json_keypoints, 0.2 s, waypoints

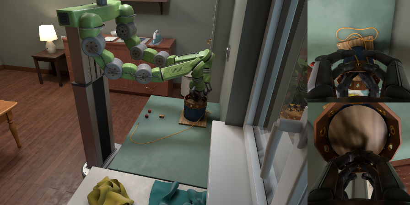R 626 75 935, 5 27 -96, -99 16 0, 0, tips 18 -7 146, 18 6 145, -18 9 146, -18 -8 146. L 636 135 931, -3 -20 -98, 99 -17 0, 14, tips 19 15 130, 18 -15 130, -18 -19 132, -18 19 131. Base. Camera 818 -1248 1638, -30 82 -49, 94 35 0
{"right": {"points": [620.4, 42.2, 1050.0, 635.8, 73.3, 934.7, 616.0, 76.6, 934.7], "thumb": [18.4, -6.9, 145.8], "index": [18.4, 6.4, 145.5], "middle": [-18.4, 8.7, 146.3], "ring": [-18.4, -8.5, 146.4]}, "left": {"points": [639.6, 159.2, 1048.6, 652.6, 132.3, 931.1, 619.0, 137.9, 931.0], "thumb": [18.5, 15.2, 130.3], "index": [18.4, -14.9, 130.4], "middle": [-18.4, -18.7, 131.8], "ring": [-18.4, 18.7, 131.4]}, "base": [0.0, 0.0, 0.000]}

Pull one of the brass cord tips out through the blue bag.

{"right": {"points": [620.4, 42.3, 1050.1, 635.7, 73.3, 934.8, 615.9, 76.5, 934.7], "thumb": [18.4, -5.1, 144.9], "index": [18.4, 3.3, 144.2], "middle": [-18.4, 4.5, 144.9], "ring": [-18.4, -3.6, 144.3]}, "left": {"points": [639.2, 173.9, 1067.5, 652.1, 146.9, 950.0, 618.4, 152.5, 950.0], "thumb": [18.6, 15.1, 130.3], "index": [18.4, -14.6, 130.3], "middle": [-18.4, -16.3, 131.3], "ring": [-18.4, 15.7, 130.4]}, "base": [0.0, 0.1, 0.000]}
